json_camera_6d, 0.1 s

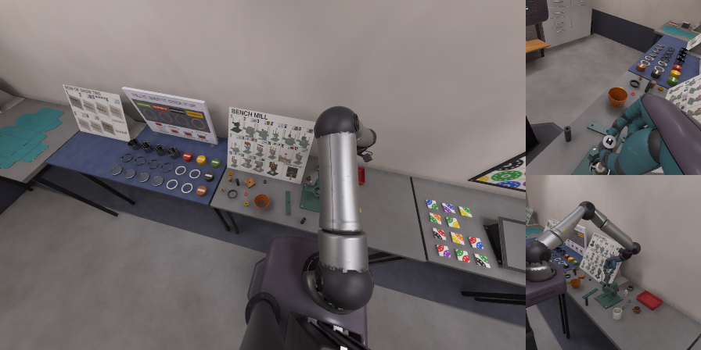R 280 29 791, -7 84 54, -100 -5 -4, 10, tips 15 29 124, 15 62 126, 6 44 65, -10 42 58, -21 41 52. Base. Camera 1715, 0 -52 -85
{"arm": {"position": [0.280, 0.029, 0.791], "rotation": [0.005, 0.541, -0.841, -0.998, -0.053, -0.040], "gripper": 0.010, "thumb": [0.015, 0.029, 0.124], "index": [0.015, 0.062, 0.126], "middle": [0.006, 0.044, 0.065], "ring": [-0.010, 0.042, 0.058], "little": [-0.021, 0.041, 0.052]}, "base": [0.000, 0.000, 0.000]}

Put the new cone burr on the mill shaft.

{"arm": {"position": [0.279, 0.045, 0.817], "rotation": [0.006, 0.541, -0.841, -0.998, -0.053, -0.041], "gripper": 0.000, "thumb": [0.016, 0.036, 0.123], "index": [0.016, 0.055, 0.123], "middle": [0.006, 0.044, 0.065], "ring": [-0.010, 0.041, 0.058], "little": [-0.021, 0.041, 0.052]}, "base": [0.000, 0.000, 0.000]}
